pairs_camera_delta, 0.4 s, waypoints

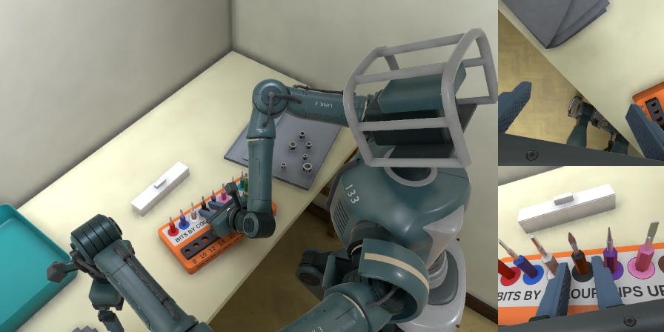R -111 117 1223, -65 -11 75, 66 -56 49, 25. L -235 249 853, 0 66 75, 4 -75 66, 110. Base. Camera 1060, 1 -66 -76

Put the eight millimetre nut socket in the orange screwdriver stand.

R: position x=+23 y=-31 z=-62 rotation rx=+0.0 ry=+0.6 rz=+0.1 | L: position x=+0 y=+0 z=+0 | base forward=+0 left=+0 turn_left=+0.0
